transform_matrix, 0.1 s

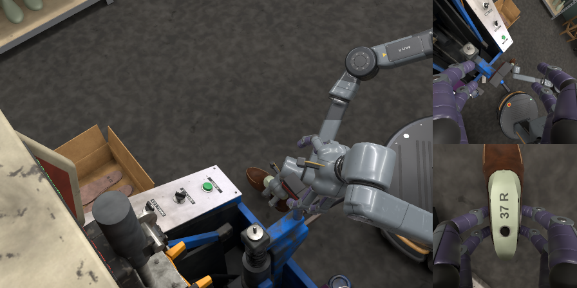R 650 74 137, 16 -13 -98, -73 -68 -3, 52, tips 22 -35 175, 22 37 176, -22 36 175, -22 -35 175. L 566 467 983, 43 -35 -83, -9 -93 35, 118, tips 22 70 176, 22 -67 176, -22 -67 176, -22 67 176. Camera 583 1131 2130, 15 -53 -83, -99 -15 -8
right matrix: 0.662 -0.731 0.164 0.650 -0.721 -0.681 -0.127 0.074 0.205 -0.034 -0.978 0.137; gripper: 0.052; thumb: 0.022 -0.035 0.175; index: 0.022 0.037 0.176; middle: -0.022 0.036 0.175; ring: -0.022 -0.035 0.175
left matrix: 0.898 -0.093 0.430 0.566 0.072 -0.934 -0.350 0.467 0.434 0.345 -0.832 0.983; gripper: 0.118; thumb: 0.022 0.070 0.176; index: 0.022 -0.067 0.176; middle: -0.022 -0.067 0.176; ring: -0.022 0.067 0.176

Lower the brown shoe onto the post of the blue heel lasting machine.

right matrix: 0.609 -0.777 0.158 0.651 -0.770 -0.627 -0.115 0.077 0.189 -0.052 -0.981 0.195; gripper: 0.037; thumb: 0.022 -0.005 0.165; index: 0.022 -0.006 0.159; middle: -0.022 -0.006 0.159; ring: -0.022 0.005 0.159
left matrix: 0.896 -0.112 0.430 0.561 0.073 -0.918 -0.390 0.465 0.439 0.380 -0.814 0.986; gripper: 0.108; thumb: 0.022 0.063 0.176; index: 0.022 -0.063 0.176; middle: -0.022 -0.063 0.176; ring: -0.022 0.062 0.176
